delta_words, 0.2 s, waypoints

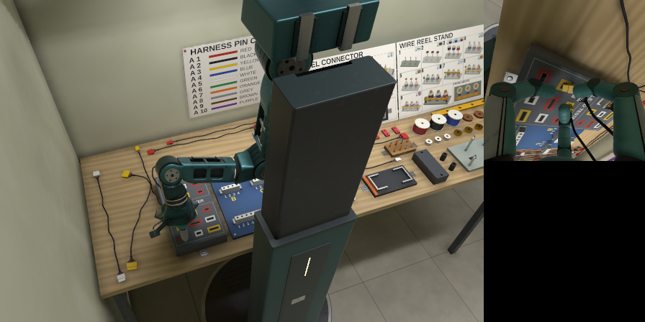R -168 1079 703, -8 97 24, -33 -26 91, 28, tips 0 -22 136, 19 11 137, -20 11 137. Base. Camera 1924, 1 75 67, 100 -2 0

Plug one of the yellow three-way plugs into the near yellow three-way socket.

R right 0 close 1t500500500i500500500m500500500 B500500500
